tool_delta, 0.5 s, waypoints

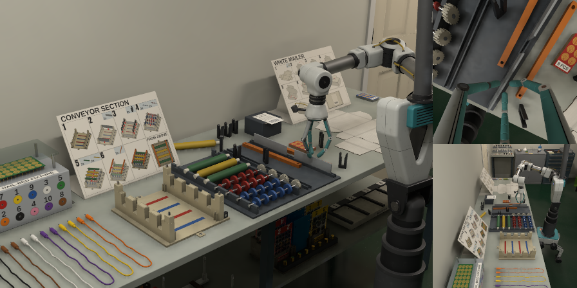R 369 966 2177, 0 100 0, 75 0 66, 25, tips 0 -19 200, 16 10 199, -16 9 199. Base. Camera 1033, 0 39 92, 100 -1 0

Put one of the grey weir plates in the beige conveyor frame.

R500501517500500501501t500500500i500500500m500500499
